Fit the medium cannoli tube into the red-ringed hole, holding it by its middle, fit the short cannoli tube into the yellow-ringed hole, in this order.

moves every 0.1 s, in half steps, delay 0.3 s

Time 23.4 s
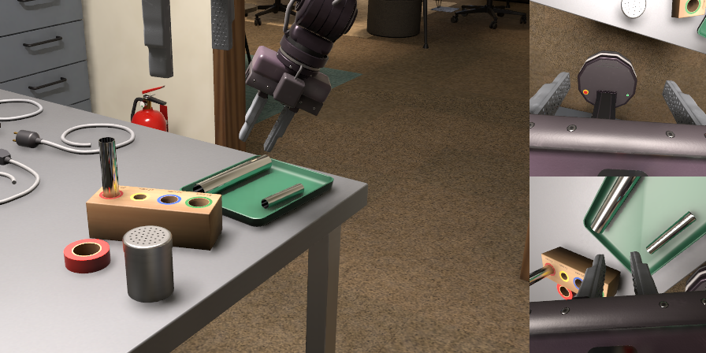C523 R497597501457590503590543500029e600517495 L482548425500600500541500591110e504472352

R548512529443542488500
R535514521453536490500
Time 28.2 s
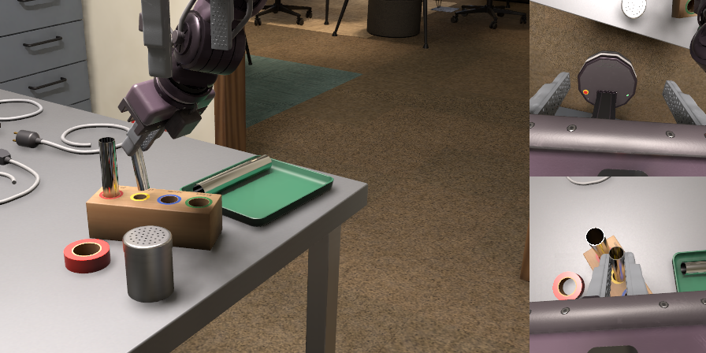C523 R455592481448575542563500577015e553506478 L481548425500600500541500591110e504472352

hold
hold
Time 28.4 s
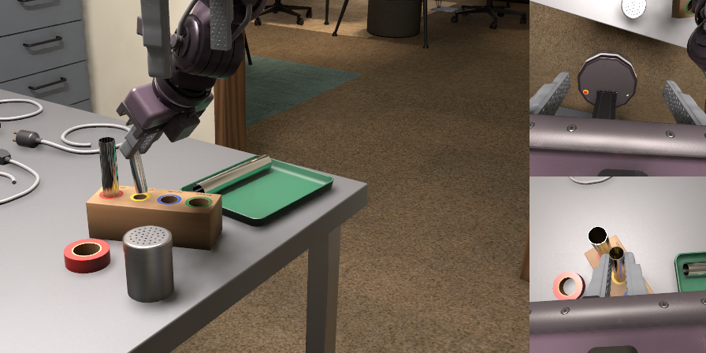C523 R454592481448574542563500578015e553506478 L481548425500600500541500591110e504472352

R500500497
R499504496
R500508494
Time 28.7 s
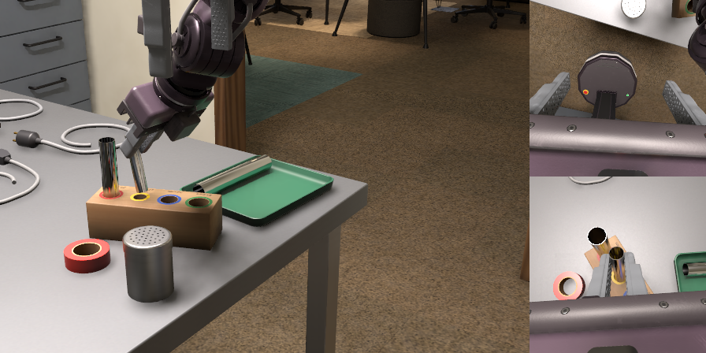C523 R454592481448574542563500578015e553506478 L482548425500600500541500591110e504472352

R501508496
R500506497
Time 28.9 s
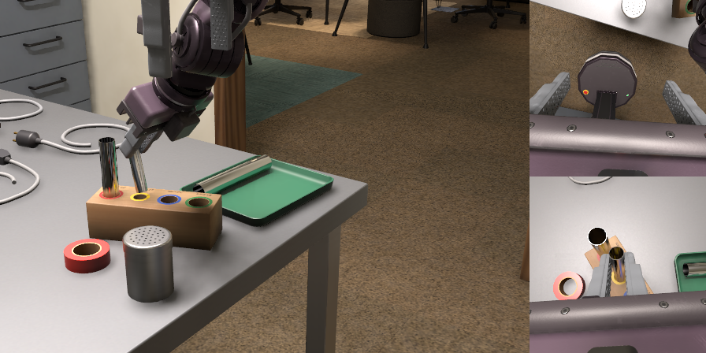C523 R454592481448574542563500578015e553506478 L481548425500600500541500591110e504472352

hold
R499500499
